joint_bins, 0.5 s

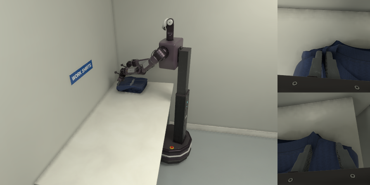R joints 43 -1 -7 36 -10 -54 5, 728 -157 895, 42 8 -91, 19 -98 0, 46. L joints 45 -7 -37 34 -5 -56 51, 692 41 879, 42 8 -90, 19 -98 0, 7. Torso joints 875. Base. Camera -558 1850 1909, 42 -78 -47, -89 -45 -4

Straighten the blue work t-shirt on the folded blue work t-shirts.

133 128 128 112 130 139 126 106 128 128 128 128 128 128 128 18 128 128 128 128
